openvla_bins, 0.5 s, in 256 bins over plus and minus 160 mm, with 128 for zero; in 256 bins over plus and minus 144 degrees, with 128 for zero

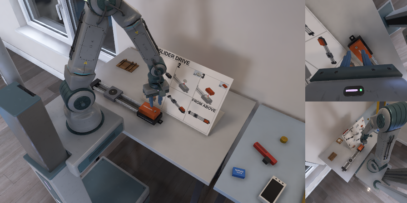R 14 8 1155, -1 69 72, -93 26 -26, 32. Base. Camera 960, 0 -69 -72

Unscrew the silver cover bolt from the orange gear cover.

129 134 133 128 128 129 67 128 128 128
